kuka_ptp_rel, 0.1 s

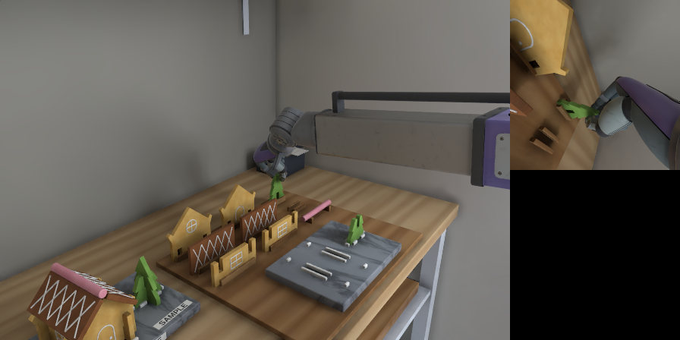R joints 9 83 266 -34 -43 -2, 893 -219 89, -1 -58 -82, 100 -3 1, 1, tips 15 34 122, 16 64 122, 7 36 86, -9 31 79, -18 32 70. Torso joints 695. Base. Camera 297 599 506, 59 -72 -37, -78 -63 -2

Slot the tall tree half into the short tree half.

SET_thumb({thumb_x 0.0, thumb_y 1.4, thumb_z 0.0})
SET_index({index_x 0.1, index_y 0.9, index_z 0.2})
